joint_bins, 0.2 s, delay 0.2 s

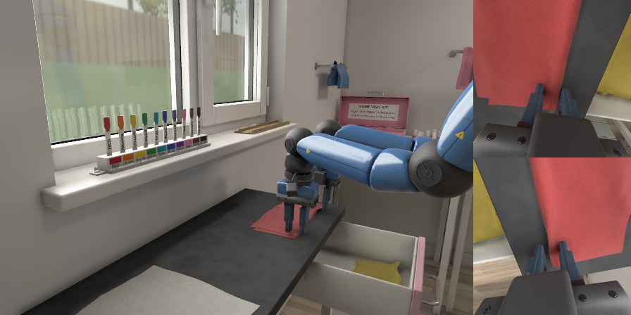R joints -6 10 90 0 -97 -84, 511 -172 797, 6 0 -100, 100 0 6, 24. L joints -25 21 75 0 -95 -65, 519 11 794, 0 0 -100, -100 1 0, 28. Torso joints 686. Base. Camera 260 771 1163, 48 -84 -23, -87 -50 0

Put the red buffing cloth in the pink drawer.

128 129 126 128 129 128 45 128 130 125 127 129 128 41 128 128 128 128
